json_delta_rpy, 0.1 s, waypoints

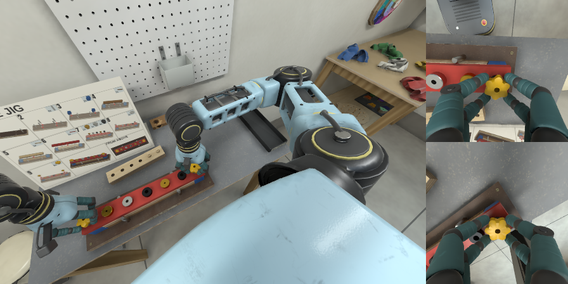R 321 -142 106, 0 0 -100, -72 -69 0, 24, tips 18 -19 131, 19 21 131, -19 21 131, -19 -18 131. L 391 190 103, 0 0 -100, 18 98 0, 23, tips 19 19 131, 19 -20 131, -19 -18 131, -19 18 130. Base. Camera 109 -46 577, 43 -37 -82, -64 -76 0

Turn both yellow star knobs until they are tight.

{"right": {"position": {"x": -0.5, "y": 0.2, "z": 0.0}, "rotation": {"roll": 0.0, "pitch": 0.0, "yaw": -39.4}, "grip": 0.05, "thumb": {"thumb_x": 0.0, "thumb_y": 11.0, "thumb_z": -4.0}, "index": {"index_x": 0.0, "index_y": -15.0, "index_z": -5.5}, "middle": {"middle_x": 0.0, "middle_y": -15.6, "middle_z": -5.5}, "ring": {"ring_x": 0.0, "ring_y": 12.6, "ring_z": -5.5}}, "left": {"position": {"x": -0.8, "y": 0.4, "z": 0.1}, "rotation": {"roll": 0.0, "pitch": 0.1, "yaw": -39.9}, "grip": 0.07, "thumb": {"thumb_x": -1.0, "thumb_y": -8.5, "thumb_z": -2.5}, "index": {"index_x": 0.0, "index_y": 14.0, "index_z": -4.5}, "middle": {"middle_x": 0.0, "middle_y": 12.0, "middle_z": -4.5}, "ring": {"ring_x": 0.0, "ring_y": -10.0, "ring_z": -3.5}}, "base": {"forward": -0.3, "left": -0.8, "turn_left": 0.0}}
